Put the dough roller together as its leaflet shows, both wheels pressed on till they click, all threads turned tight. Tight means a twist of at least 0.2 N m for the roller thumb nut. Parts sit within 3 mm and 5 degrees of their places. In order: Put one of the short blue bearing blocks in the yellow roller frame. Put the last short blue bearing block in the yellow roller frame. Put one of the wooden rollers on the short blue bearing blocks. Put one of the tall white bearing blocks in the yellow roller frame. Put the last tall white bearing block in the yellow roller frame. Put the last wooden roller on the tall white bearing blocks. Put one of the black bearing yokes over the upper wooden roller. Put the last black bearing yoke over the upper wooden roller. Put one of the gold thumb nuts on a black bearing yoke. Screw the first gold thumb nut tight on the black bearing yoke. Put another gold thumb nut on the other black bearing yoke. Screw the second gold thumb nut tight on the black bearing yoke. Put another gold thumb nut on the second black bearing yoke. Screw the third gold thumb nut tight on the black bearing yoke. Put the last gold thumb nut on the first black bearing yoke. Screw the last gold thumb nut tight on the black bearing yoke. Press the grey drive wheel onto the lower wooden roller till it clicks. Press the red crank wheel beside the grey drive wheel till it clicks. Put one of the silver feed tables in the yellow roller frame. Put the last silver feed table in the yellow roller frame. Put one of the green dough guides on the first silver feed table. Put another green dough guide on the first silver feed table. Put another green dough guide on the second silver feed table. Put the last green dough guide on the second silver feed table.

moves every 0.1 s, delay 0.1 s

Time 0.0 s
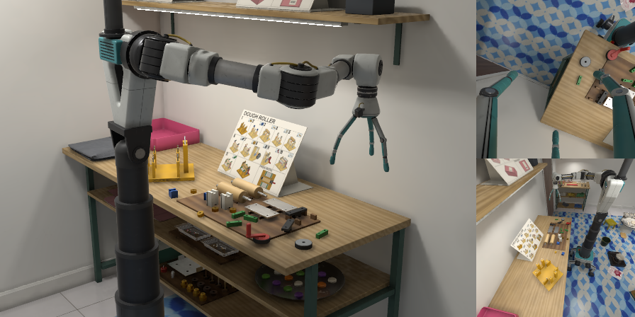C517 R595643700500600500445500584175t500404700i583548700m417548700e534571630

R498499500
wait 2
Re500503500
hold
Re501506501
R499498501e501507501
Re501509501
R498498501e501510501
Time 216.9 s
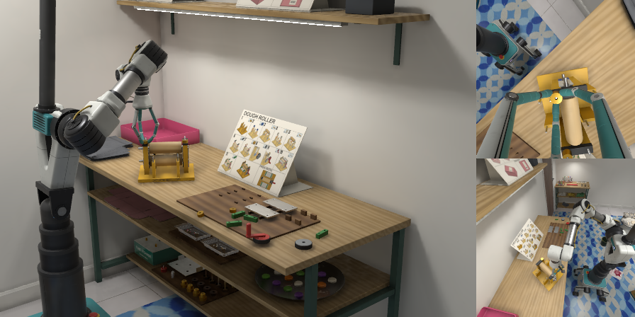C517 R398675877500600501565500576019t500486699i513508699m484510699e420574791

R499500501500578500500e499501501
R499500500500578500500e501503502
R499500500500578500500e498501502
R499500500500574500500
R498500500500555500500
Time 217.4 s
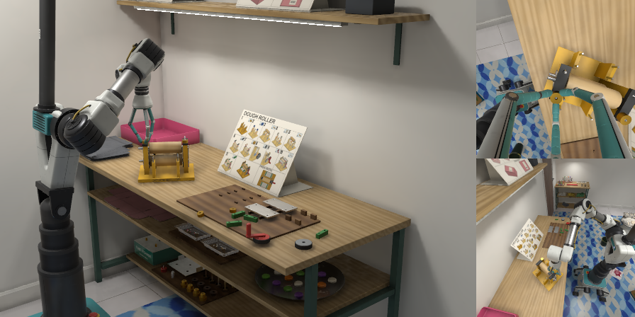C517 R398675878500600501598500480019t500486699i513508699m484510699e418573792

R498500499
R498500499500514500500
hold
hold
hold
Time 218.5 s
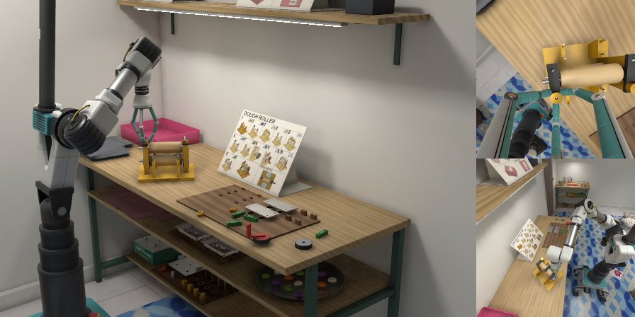C517 R398675878500600500586500449023t500484699i516509700m483511699e415572792

R500500499500456500500t500496500i502501499m497502500
R500500499500441500500t500497500i502501499m499501500e522519500
R500500499500430500500m501499500
R500500500500425500500t500498500e523525502
R500500500500423500500m501499500
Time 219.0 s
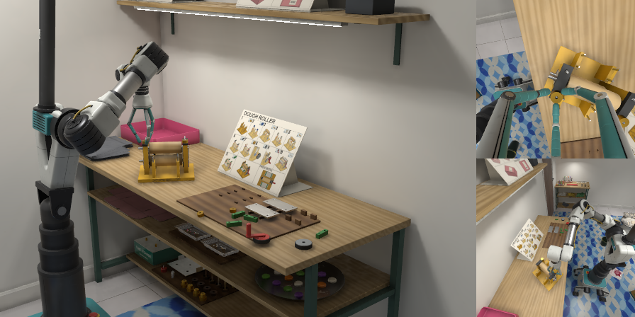C517 R398675877500600500600500506029t500480699i518511699m481512699e422577792

R500500500500422500500e520525501
R500499500500422500500m499500500
R499500500500422500500e516524501
R499500500500422500500
R499500500500422500500e512523503
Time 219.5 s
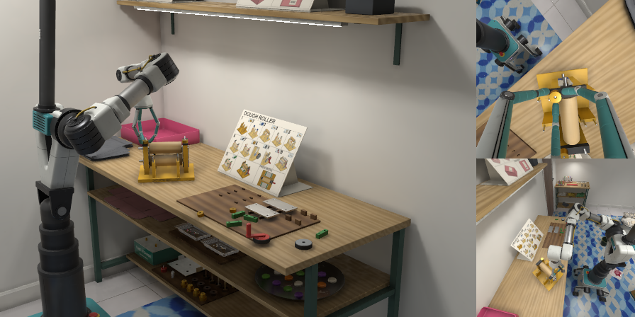C517 R399675877500600500544500590030t500479699i518511699m481511699e430586792

R499500500500422499500
R498500500500422499500
R498499500500422500500e508520503
R499500500500423500500
R499500500500423500500
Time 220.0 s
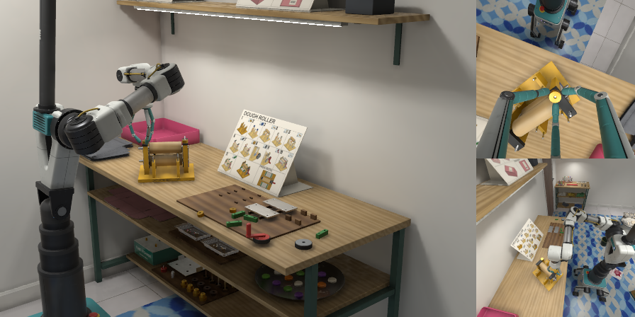C517 R398675877500600500443500582030t500479699i518511699m481511699e435595793

R499500500500422499500e506520503
R499500500500422499500e504517503
R499500500500422499500
R498499500500422500500e503516503
R498500500500422500500
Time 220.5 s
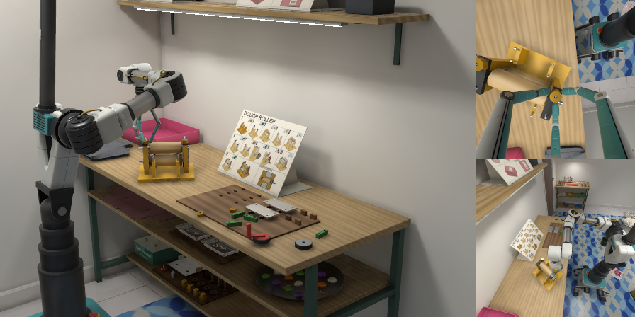C517 R399674877500600500400500491030t500479699i518511699m481511699e437602793

R499500500500422500500e503515502
R499500500500426500500
R499499499500445499500
R498500500
hold
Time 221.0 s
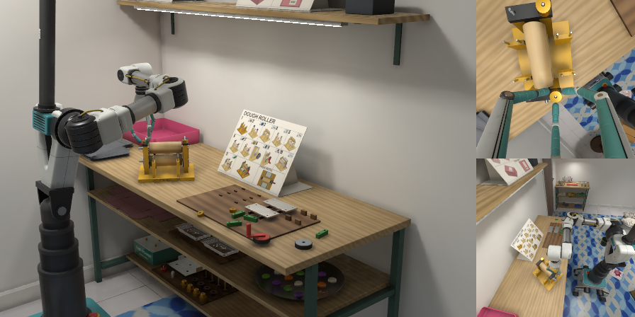C517 R399674877499600500453500412030t500479699i518511699m481511699e438607794

R498500500500495500500
hold
hold
hold
R499500500500501500500t500503500i499499500m502499500
